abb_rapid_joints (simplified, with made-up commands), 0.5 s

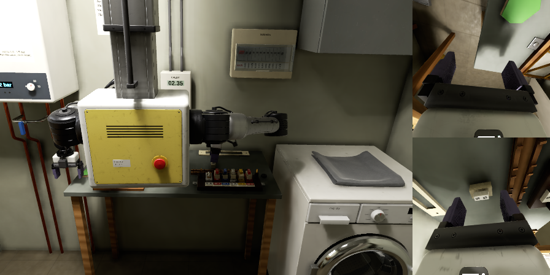R joints 73 54 -93 102 -100 71 -39, 501 -284 56, 0 10 -99, -100 4 0, 70. L joints 100 -16 133 128 -71 -53 -114, 327 394 55, 0 0 -100, 0 -100 0, 94. Torso joints 410. Base. Camera -829 -147 698, 93 -7 -37, -6 -100 2
T_ROB_R: MoveAbsJ [72.8,54.2,-92.8,101.6,-99.7,71.4,-39.3], v10, fine, tool0;
T_ROB_R: g_MoveTo 69.6;
T_ROB_L: MoveAbsJ [100.1,-16.5,132.7,128.1,-71.2,-53.1,-114.2], v10, fine, tool0;
T_ROB_L: g_MoveTo 94.0;
Set_torso [410.3];
Set_base [0.0,0.0,0.0];

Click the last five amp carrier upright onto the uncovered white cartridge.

T_ROB_R: MoveAbsJ [74.2,52.3,-94.3,102.1,-103.2,75.9,-35.6], v20, fine, tool0;
T_ROB_R: g_MoveTo 39.6;
